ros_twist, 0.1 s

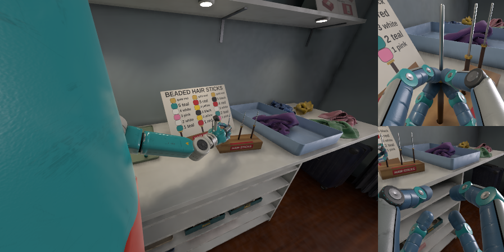R 320 -29 147, 85 53 0, 38 -61 -70, 30, tips 0 -22 123, 22 0 123, 0 21 123, -22 0 123. L 549 423 120, 97 26 0, 18 -68 71, 5, tips 0 7 122, 8 0 122, 0 -11 123, -11 0 123. Base. Head 58 28. Camera 124 77 408, 47 75 -47, 85 -53 0

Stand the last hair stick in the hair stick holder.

right_twist: {linear: {x: 0.000, y: 0.000, z: 0.000}, angular: {x: 0.00, y: 0.00, z: 0.00}}
right_gripper: {position: 0.029}
right_thumb: {thumb_x: 0.000, thumb_y: 0.000, thumb_z: 0.000}
right_index: {index_x: 0.000, index_y: 0.000, index_z: 0.000}
right_middle: {middle_x: 0.000, middle_y: 0.000, middle_z: 0.000}
right_ring: {ring_x: 0.000, ring_y: 0.000, ring_z: 0.000}
left_twist: {linear: {x: 0.000, y: 0.000, z: 0.000}, angular: {x: 0.00, y: 0.00, z: 0.00}}
left_gripper: {position: 0.011}
left_thumb: {thumb_x: 0.000, thumb_y: 0.018, thumb_z: 0.002}
left_index: {index_x: 0.017, index_y: 0.000, index_z: 0.000}
left_middle: {middle_x: 0.000, middle_y: -0.015, middle_z: 0.002}
left_ring: {ring_x: -0.026, ring_y: 0.000, ring_z: 0.002}
cmd_vel: {linear: {x: 0.000, y: 0.000}, angular: {z: 0.00}}
head: {pan: 0.00, tilt: 0.00}
